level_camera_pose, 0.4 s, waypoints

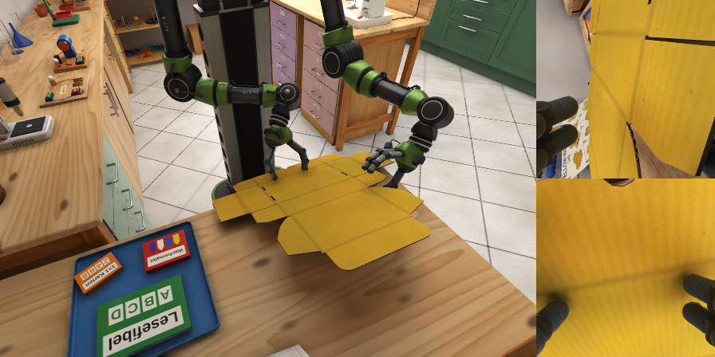R 39 620 686, 28 74 -61, 94 -9 32, 85, tips 0 -52 145, 12 50 147, -12 50 147. L 260 549 559, -85 30 -44, 39 91 -13, 71, tips 0 45 145, 12 -43 147, -12 -43 147. Base. Camera 1407, -3 69 72, 100 5 0
R510655421528574439594491532085t500500500i500500500m500500500 L565637390415530456539591487071t500500500i500500500m500500500 B500500500

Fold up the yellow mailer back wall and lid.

R512650417530572438593491535085t500499500 L555637385415528456536593490071
